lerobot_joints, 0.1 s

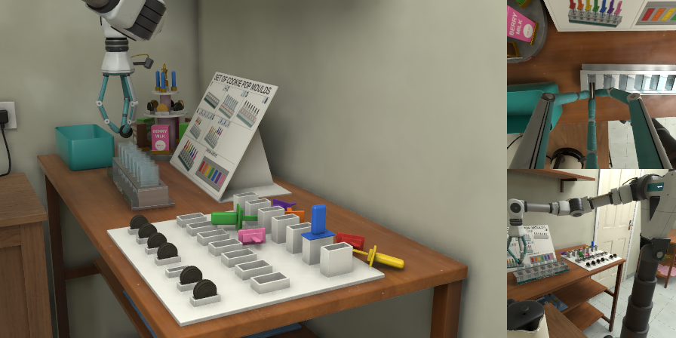R joints 66 25 -57 49 -121 91 20, 689 -202 133, 0 0 -100, -100 4 0, 8, tips 0 -9 199, 11 6 199, -9 6 199. Torso joints 525. Base. Camera -843 -681 419, 97 8 -25, 8 -100 0
{"j1.pos": 66.1, "j2.pos": 25.3, "j3.pos": -57.3, "j4.pos": 49.5, "j5.pos": -120.7, "j6.pos": 91.3, "j7.pos": 20.1, "grip.pos": 5, "thumb_x.pos": 0.0, "thumb_y.pos": -8.8, "thumb_z.pos": 198.6, "index_x.pos": 10.8, "index_y.pos": 6.1, "index_z.pos": 198.8, "middle_x.pos": -9.0, "middle_y.pos": 5.6, "middle_z.pos": 198.8, "t1.pos": 524.7, "forward.pos": 0.0, "left.pos": 0.0, "turn_left.pos": 0.0}

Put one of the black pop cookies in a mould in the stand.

{"j1.pos": 65.9, "j2.pos": 25.2, "j3.pos": -57.3, "j4.pos": 49.5, "j5.pos": -120.9, "j6.pos": 90.9, "j7.pos": 20.6, "grip.pos": 0, "thumb_x.pos": 0.0, "thumb_y.pos": 1.0, "thumb_z.pos": 194.8, "index_x.pos": -2.4, "index_y.pos": -2.9, "index_z.pos": 193.4, "middle_x.pos": 2.0, "middle_y.pos": -1.3, "middle_z.pos": 194.0, "t1.pos": 524.7, "forward.pos": -0.2, "left.pos": 0.0, "turn_left.pos": 0.0}
